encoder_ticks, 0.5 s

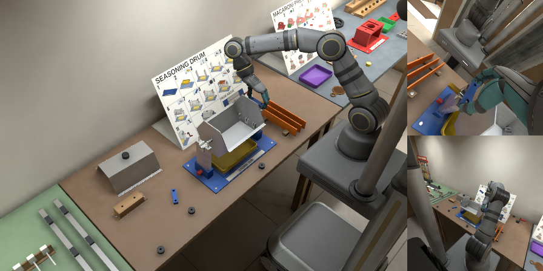R joints 1 38 35 74 -2 106 -144, 397 164 185, 0 -4 -100, -100 1 0, 53, tips 13 6 104, 20 71 105, 6 71 105. Torso joints 519. Base. Camera -240 1039 1116, 50 -48 -72, -69 -72 -1
2057,2486,2450,2893,2024,3250,409,53,13,6,104,20,71,105,6,71,105,519,0,0,2048

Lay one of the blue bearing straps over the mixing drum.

2058,2495,2447,2911,2018,3226,405,38,14,27,102,19,60,104,5,61,103,519,0,0,2048
